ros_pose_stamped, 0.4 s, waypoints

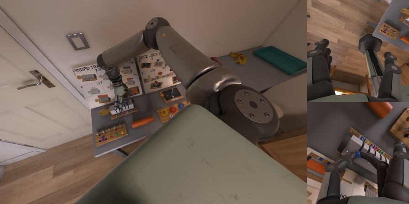R 545 -177 88, -24 2 -97, -33 94 10, 7, tips 0 -13 144, 23 88 141, 0 12 146, -23 88 141. L 454 322 430, 0 0 -100, 0 -100 0, 126, tips 0 76 145, 23 -74 147, 0 -74 147, -23 -74 147. Base. Head -41 56. Camera 109 -46 690, 42 -37 -83, -66 -75 0
right_pose: {position: {x: 0.5454, y: -0.1774, z: 0.0881}, orientation: {x: 0.173, y: -0.977, z: -0.029, w: 0.119}}
right_gripper: {position: 0.0067}
right_thumb: {thumb_x: 0.0000, thumb_y: -0.0127, thumb_z: 0.1445}
right_index: {index_x: 0.0230, index_y: 0.0876, index_z: 0.1409}
right_middle: {middle_x: 0.0000, middle_y: 0.0117, middle_z: 0.1456}
right_ring: {ring_x: -0.0230, ring_y: 0.0876, ring_z: 0.1409}
left_pose: {position: {x: 0.4541, y: 0.3218, z: 0.4300}, orientation: {x: -1.000, y: 0.000, z: 0.001, w: 0.000}}
left_gripper: {position: 0.1261}
left_thumb: {thumb_x: 0.0000, thumb_y: 0.0757, thumb_z: 0.1449}
left_index: {index_x: 0.0230, index_y: -0.0740, index_z: 0.1466}
left_middle: {middle_x: 0.0000, middle_y: -0.0740, middle_z: 0.1466}
left_ring: {ring_x: -0.0230, ring_y: -0.0740, ring_z: 0.1466}
base: {forward: 0.0000, left: 0.0000, turn_left: 0.000}
head: {pan: -0.722, tilt: 0.972}

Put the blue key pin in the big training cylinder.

right_pose: {position: {x: 0.5459, y: -0.1775, z: 0.0893}, orientation: {x: 0.173, y: -0.977, z: -0.029, w: 0.119}}
right_gripper: {position: 0.0089}
right_thumb: {thumb_x: 0.0000, thumb_y: -0.0137, thumb_z: 0.1445}
right_index: {index_x: 0.0230, index_y: 0.0873, index_z: 0.1410}
right_middle: {middle_x: 0.0000, middle_y: 0.0128, middle_z: 0.1456}
right_ring: {ring_x: -0.0230, ring_y: 0.0873, ring_z: 0.1410}
left_pose: {position: {x: 0.4538, y: 0.3217, z: 0.4301}, orientation: {x: -1.000, y: 0.000, z: 0.001, w: 0.001}}
